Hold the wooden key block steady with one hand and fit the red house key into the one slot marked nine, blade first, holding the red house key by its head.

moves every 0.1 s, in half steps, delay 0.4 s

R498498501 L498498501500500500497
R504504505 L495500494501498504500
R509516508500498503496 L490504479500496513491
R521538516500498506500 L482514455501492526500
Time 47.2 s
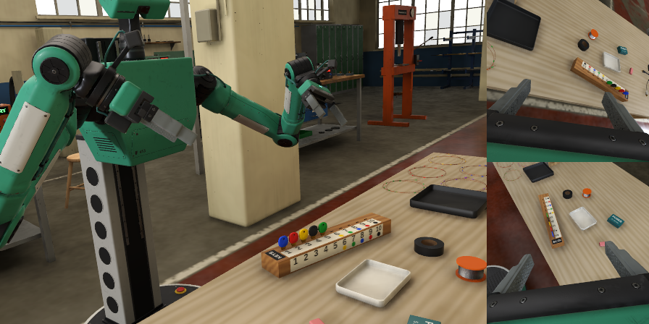C514 R473533427574563523538489408110e374566439 L562550553534565432434465434110e537575660

R533560524498496507496 L472522427501486538490
R543576532499494508500 L462526409503482547500
R547584534499494508497e527534516 L457528400504480551490
R548584535498494510500e531534518 L457528400506478553500
R548586535499494511497e531532518 L457528400510478552490
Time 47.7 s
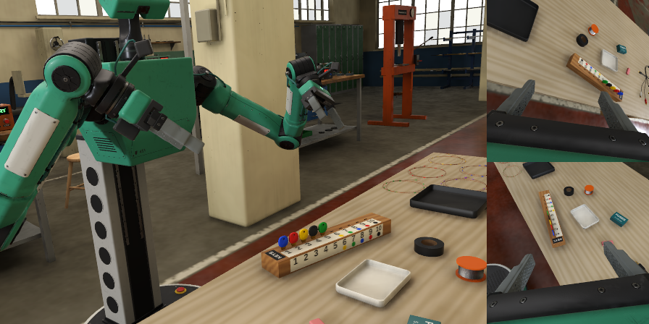C514 R475537428573565523539489408106e375567439 L560551548529568433440459432098e539576654

R549586537499494511500e534530518 L457526400513476552500e497488388
R550586534498494510496e534530518 L457526400514476551490e503472408
R548586535498494510500e535528520 L457524400516474550500e496472406
R547586534499494511500e538526520 L459524401519474547491e486476399
R543588532499494514500e540524519 L459524401522474544500e480474399
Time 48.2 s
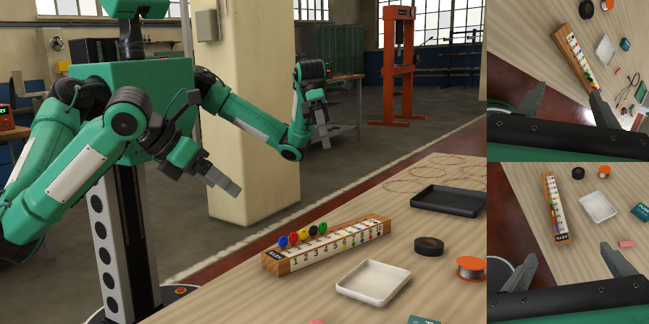C514 R489561437564572527545493411096e381576444 L549560519504581442481444420068e539579621

R536586527497492515500 L461524407522474542497
R525570523498492513500 L468518425518478534500
R516546515499494508500 L477512448511486525500
R506522508500498506500 L489504475505492512500
R502506506 L496500493501496504500
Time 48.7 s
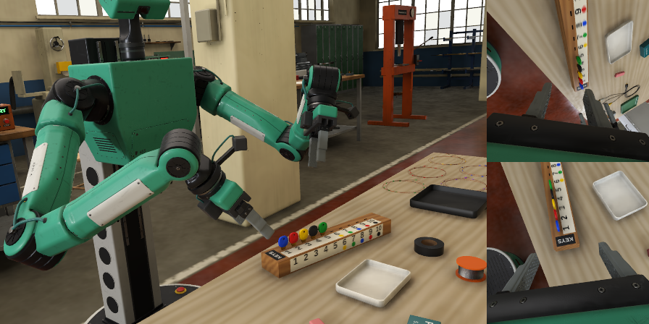C514 R501583445556578529550497414092e390583449 L539566495482587454520457412049e537573595

hold
hold
hold
hold
L501498504
